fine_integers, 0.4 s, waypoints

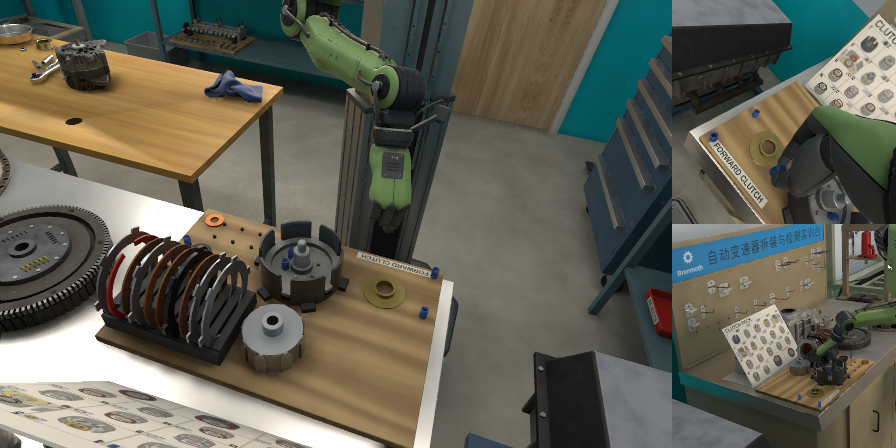R 288 -260 134, -17 5 -98, 90 -41 -18, 1, tips 16 35 124, 16 59 125, 7 45 64, -10 43 56. Base. Camera 750 -599 617, -67 34 -66, 40 91 7
28752,-26002,13354,-25175,-16244,1765,146,1556,3527,12432,1571,5893,12544,665,4454,6365,-982,4253,5637,0,0,0

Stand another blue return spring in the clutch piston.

27790,-28335,13344,-26662,-12131,1869,0,1622,4237,12205,1675,5246,12346,661,4451,6386,-982,4264,5728,-3,0,0
